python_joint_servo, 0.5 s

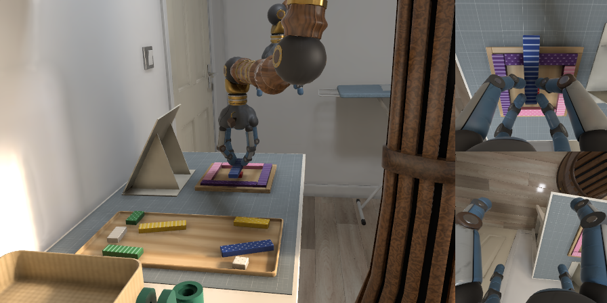R joints 44 78 -122 95 73 -60 -31, 635 -239 248, 0 0 -100, 0 100 0, 195, tips 0 -110 179, 109 0 179, 0 109 179, -109 0 179. L joints -70 -13 45 97 8 -88 -73, 464 151 84, 1 1 -100, 14 99 1, 33, tips 0 26 179, 27 -2 178, 2 -27 178, -27 2 178. Torso joints 690. Base. Camera -465 1013 490, 72 -63 -29, -67 -74 -4
right.servo_j([0.774, 1.357, -2.130, 1.657, 1.270, -1.048, -0.545])
right.gripper.move(0.195)
right.move_thumb(0.000, -0.110, 0.179)
right.move_index(0.109, 0.000, 0.179)
right.move_middle(0.000, 0.109, 0.179)
right.move_ring(-0.109, 0.000, 0.179)
left.servo_j([-1.229, -0.226, 0.793, 1.696, 0.145, -1.533, -1.269])
left.gripper.move(0.033)
left.move_thumb(0.000, 0.026, 0.179)
left.move_index(0.027, -0.002, 0.178)
left.move_middle(0.002, -0.027, 0.178)
left.move_ring(-0.027, 0.002, 0.178)
torso.move(0.690)
base.move(0.000, 0.000, 0.000)

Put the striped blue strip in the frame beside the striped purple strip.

right.servo_j([0.774, 1.358, -2.129, 1.658, 1.270, -1.049, -0.543])
left.servo_j([-1.270, -0.114, 0.752, 1.588, 0.063, -1.502, -1.196])
left.gripper.move(0.018)
left.move_thumb(0.000, 0.023, 0.178)
left.move_index(0.023, 0.000, 0.176)
left.move_middle(0.000, -0.023, 0.177)
left.move_ring(-0.024, 0.000, 0.176)
